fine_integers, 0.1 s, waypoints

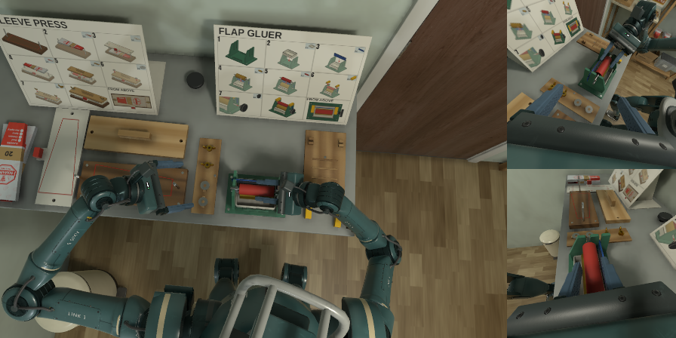R 394 33 107, 11 82 -56, 98 0 20, 36. L 372 232 208, 27 -71 -65, -93 -36 0, 100. Base. Camera 209 44 1122, 23 1 -97, 9 -100 1
39439,3275,10666,-15949,-17817,-10487,3592,37207,23234,20812,20499,-14058,9503,10021,0,0,0

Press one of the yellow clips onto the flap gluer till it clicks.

39613,1282,12666,-15918,-17756,-10441,6992,37164,23253,20798,20478,-14087,9601,10021,30,14,5
